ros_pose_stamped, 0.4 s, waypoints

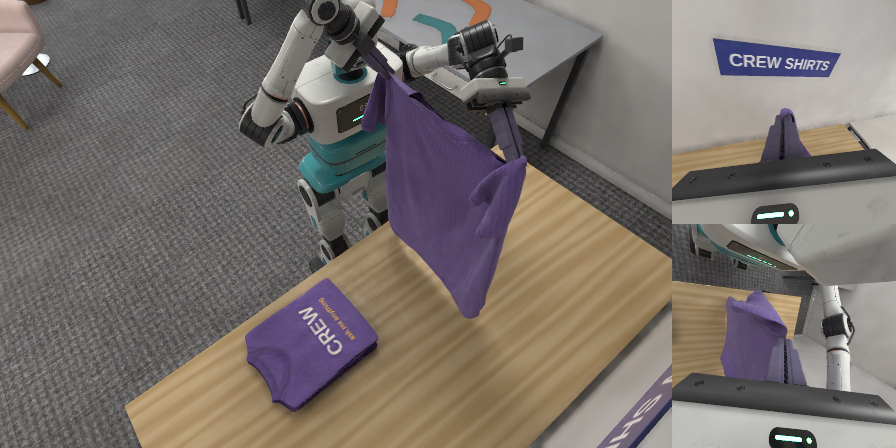R 314 -48 1472, 5 57 -82, -8 82 57, 2. L 693 -23 1471, 84 -30 -45, -16 -93 32, 3. Base. Camera 1011 -569 2097, -52 25 -82, 53 84 -8
right_pose: {position: {x: 0.3144, y: -0.0479, z: 1.4716}, orientation: {x: -0.029, y: 0.953, z: 0.299, w: 0.037}}
right_gripper: {position: 0.0024}
left_pose: {position: {x: 0.6928, y: -0.0231, z: 1.4710}, orientation: {x: 0.852, y: 0.009, z: 0.491, w: 0.182}}
left_gripper: {position: 0.0033}
base: {forward: 0.0000, left: 0.0000, turn_left: 0.000}

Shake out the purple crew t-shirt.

right_pose: {position: {x: 0.3087, y: -0.0286, z: 1.4719}, orientation: {x: -0.060, y: 0.951, z: 0.301, w: 0.025}}
right_gripper: {position: 0.0000}
left_pose: {position: {x: 0.6853, y: 0.0201, z: 1.4704}, orientation: {x: 0.851, y: 0.036, z: 0.495, w: 0.171}}
left_gripper: {position: 0.0012}
base: {forward: 0.0081, left: -0.0001, turn_left: -0.067}
